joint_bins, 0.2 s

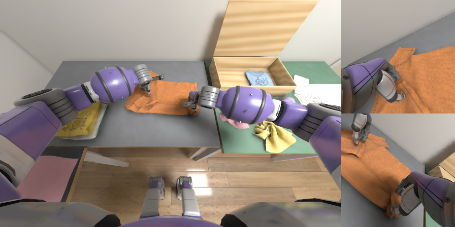R joints 68 43 -82 109 24 -67 72, 451 -115 36, -9 0 -100, 99 7 -9, 36, tips 15 21 124, 21 73 126, 4 73 125, -13 73 122. L joints 74 30 -78 83 28 -73 82, 559 134 37, -8 -3 -100, -93 -37 9, 36, tips 15 -21 124, 21 -72 126, 4 -73 126, -13 -73 122. Torso joints 480. Base. Head 0 62. Camera 125 0 571, 47 0 -88, 0 -100 0

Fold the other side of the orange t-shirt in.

127 130 130 136 118 123 136 98 128 128 128 128 128 128 128 128 128 128 128 128 133 131 120 132 125 133 128 97 128 128 128 128 128 128 128 128 128 128 128 128 128 128 128 128 128 128
